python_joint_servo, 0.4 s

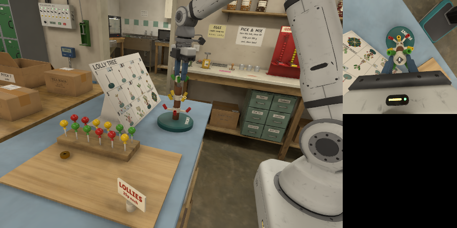R joints 36 24 90 0 65 -88, 506 -326 226, 1 0 -100, -78 62 -1, 35. Torso joints 527. Base. Camera 322 466 421, 23 -88 -42, -95 -29 8
arm.servo_j([0.633, 0.418, 1.576, 0.006, 1.136, -1.532])
arm.gripper.move(0.035)
torso.move(0.527)
base.move(0.000, 0.000, 0.000)

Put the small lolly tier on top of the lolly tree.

arm.servo_j([0.633, 0.421, 1.587, 0.006, 1.121, -1.532])
arm.gripper.move(0.000)
